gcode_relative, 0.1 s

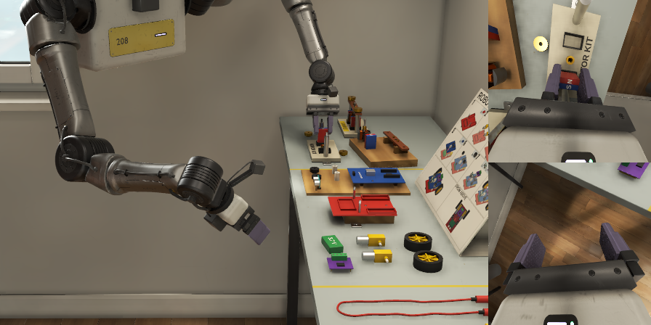R 596 -153 906, 6 66 -74, 99 -15 -5, 94. L 268 526 885, 33 -34 -88, -71 -70 0, 29. Base. Camera 1554 -1152 1557, -65 68 -35, 72 69 0

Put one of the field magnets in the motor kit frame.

T2 G91 G1 X0.0 Y0.0 Z-3.5 A0.0 B0.0 C0.0 S0.0
